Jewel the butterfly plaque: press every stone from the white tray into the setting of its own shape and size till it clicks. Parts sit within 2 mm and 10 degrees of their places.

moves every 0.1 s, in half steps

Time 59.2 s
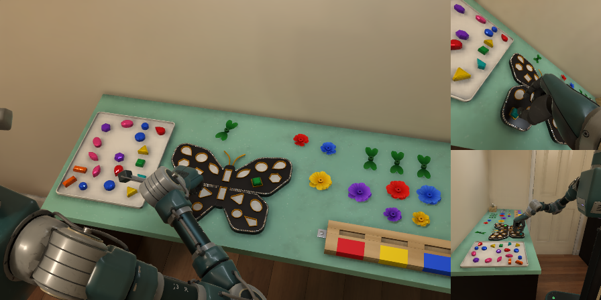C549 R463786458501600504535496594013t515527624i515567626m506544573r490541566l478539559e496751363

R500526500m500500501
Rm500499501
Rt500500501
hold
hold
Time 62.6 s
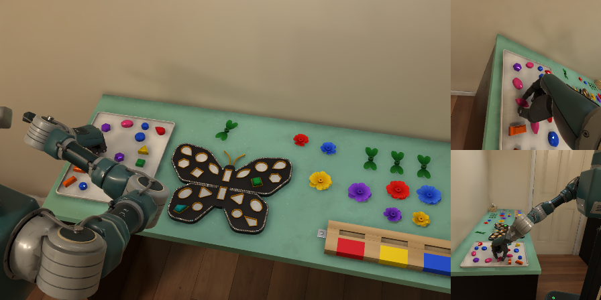C549 R397791501503600502568496574008t515530625i515563626m506543574r490540566l479539559e445750431

R500500498t500505500i501494500
R500500498500500500500t500503499i500497499
Rt500507498i501493498m500500499r500500499
Rt501511496i502490496m500500497r500500497l501500498
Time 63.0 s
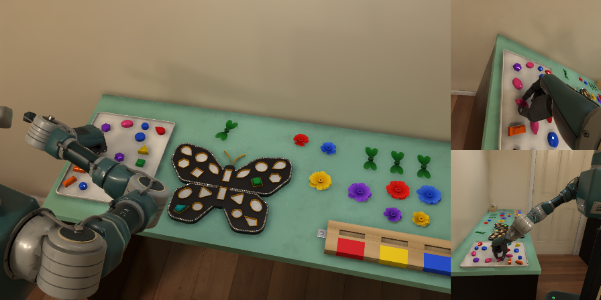C549 R397791501502600502567497574005t515531625i515560626m506543574r490540565l479539559e445750431

Rt501513496i502488496
Rt501512496m500500497r500500497l501501497
Rm500500497r500500497
Rm500500497r500500497l501500498
Rm500500497r500500497l500500498
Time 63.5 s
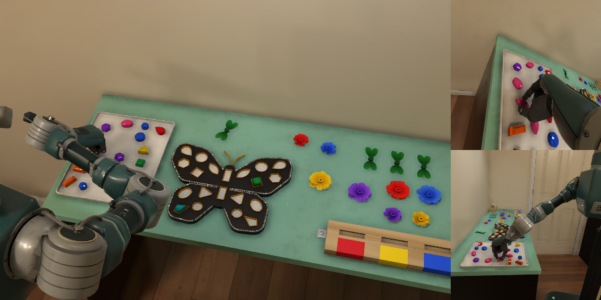C549 R397792501502600502567497574005t515532624i516560625m507543569r490540562l479540556e445750430

hold
R498498498m500500497r500501497l500500498
R498484498e506484511
R504468497500502500500m500500497r500501498l500501498e516468520
R523462494500506500500e534456520
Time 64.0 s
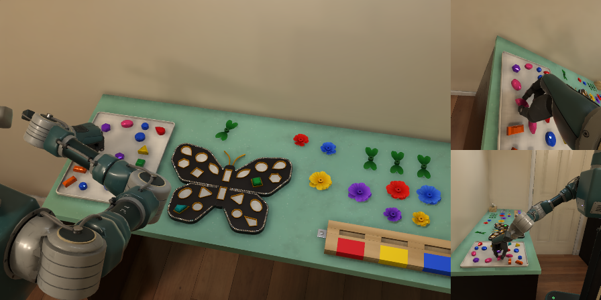C549 R397788501502600502568497574005t515532624i516560625m507544565r490541558l479540552e446747433

R545464490500510500500e551450515
R571474486500512500500m500501499r499501499l500501499e567458502
R588484483498512500500e575478485
R598492479498510500500e574494471
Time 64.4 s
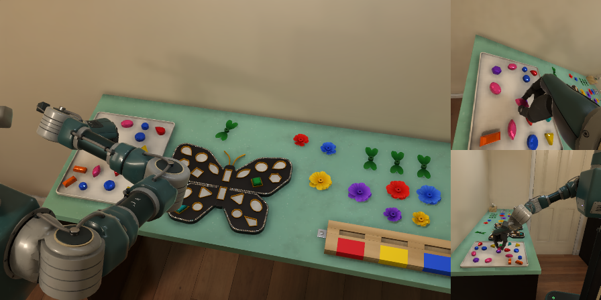C549 R408783499503600502572496569005t515532624i516560625m507544563r490542557l478541551e460739433

R600496479500510500500e572498461
R600500480500512500500e570496457
R600500480500512498500e565494456
R600500480498512498500e563494454
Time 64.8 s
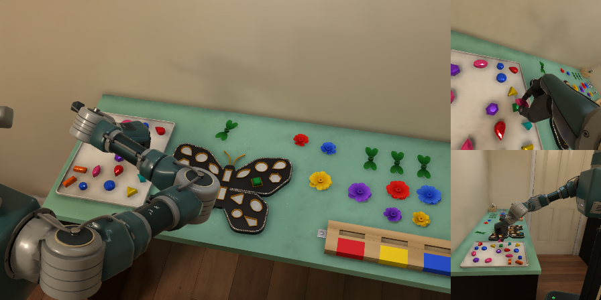C549 R433782495503600502579497562005t515532624i516560625m507545563r490542556l478541551e475738424

R600500480498510498500e561492453
R600498480500510500500e557490452
R600498480500512500500e554488450
R598500479500512500500e548486451
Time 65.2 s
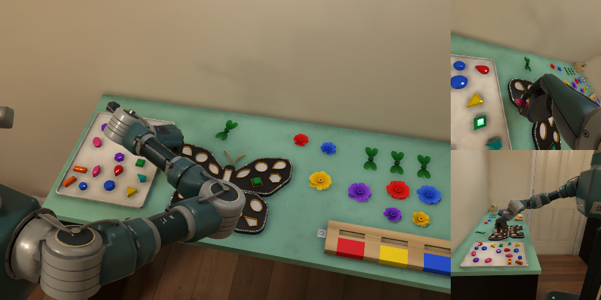C549 R455783491503600501583497555005t515532624i516560625m507545563r490542556l478541551e488736413

R598500481500512498500
R594500482500512498500
R584506483500512500500
R563510487502510500500
